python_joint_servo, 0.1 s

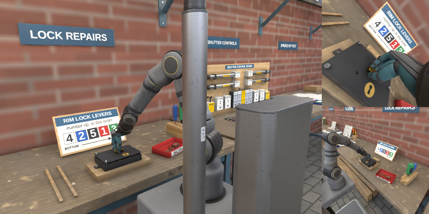R joints -21 11 -7 124 -43 9 54, 489 100 963, 3 1 -100, 100 2 3, 9, tips 12 29 104, 20 50 105, 6 50 105. Torso joints 573. Base. Camera -392 490 1352, 79 -58 -20, -59 -81 -3
arm.servo_j([-0.369, 0.198, -0.123, 2.160, -0.752, 0.164, 0.944])
arm.gripper.move(0.009)
arm.move_thumb(0.012, 0.029, 0.104)
arm.move_index(0.020, 0.050, 0.105)
arm.move_middle(0.006, 0.050, 0.105)
torso.move(0.573)
base.move(0.000, 0.000, 0.000)

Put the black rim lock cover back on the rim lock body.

arm.servo_j([-0.335, 0.179, -0.087, 2.157, -0.708, 0.185, 0.893])
arm.gripper.move(0.000)
arm.move_thumb(0.013, 0.047, 0.097)
arm.move_index(0.018, 0.040, 0.101)
arm.move_middle(0.005, 0.041, 0.101)
